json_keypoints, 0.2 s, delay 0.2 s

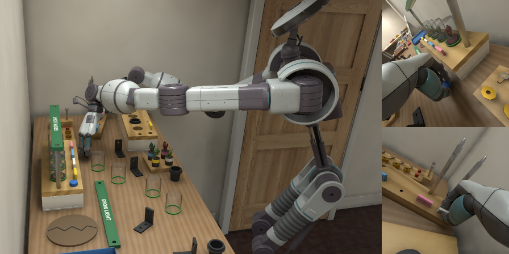R 974 -287 918, 21 4 -98, 96 20 21, 5, tips 21 45 153, 34 69 155, 9 71 154. L 907 141 889, 0 0 -100, 14 -99 0, 18, tips 22 -38 153, 34 -77 154, 9 -76 154. Base. Camera 326 1684 1732, 8 -92 -39, -99 -13 9
{"right": {"points": [948.3, -291.9, 1035.6, 961.7, -289.5, 915.8, 985.4, -284.6, 921.1], "thumb": [21.4, 44.9, 152.6], "index": [33.9, 68.9, 154.8], "middle": [9.2, 71.2, 154.2]}, "left": {"points": [907.8, 140.9, 1009.3, 909.9, 122.1, 889.3, 904.7, 159.7, 889.3], "thumb": [21.8, -38.5, 152.7], "index": [33.8, -77.4, 154.4], "middle": [8.9, -76.0, 154.0]}, "base": [0.0, 0.0, 0.000]}

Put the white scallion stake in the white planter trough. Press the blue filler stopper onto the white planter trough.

{"right": {"points": [948.1, -292.0, 1034.6, 963.9, -289.2, 915.2, 983.0, -285.2, 919.5], "thumb": [22.3, 53.1, 150.3], "index": [32.9, 63.7, 153.0], "middle": [8.8, 67.0, 152.6]}, "left": {"points": [900.7, 135.6, 1084.4, 901.9, 124.1, 964.4, 899.5, 147.1, 964.4], "thumb": [22.5, -47.6, 150.5], "index": [32.7, -71.5, 152.7], "middle": [8.7, -71.4, 152.3]}, "base": [0.0, -0.2, 0.000]}
